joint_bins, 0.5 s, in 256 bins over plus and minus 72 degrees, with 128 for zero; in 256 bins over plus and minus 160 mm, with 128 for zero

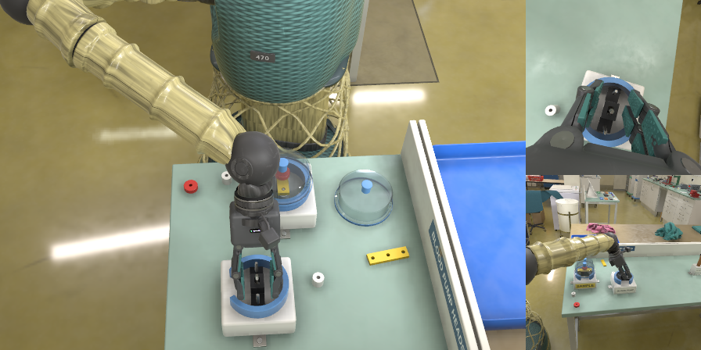R joints 121 16 66 96 93 60 65, 815 123 101, 46 13 -88, 26 -96 0, 44. Torso joints 438. Camera 1302 242 1065, -59 -13 -80, -21 98 0

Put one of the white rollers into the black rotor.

134 132 132 128 135 133 123 101 128
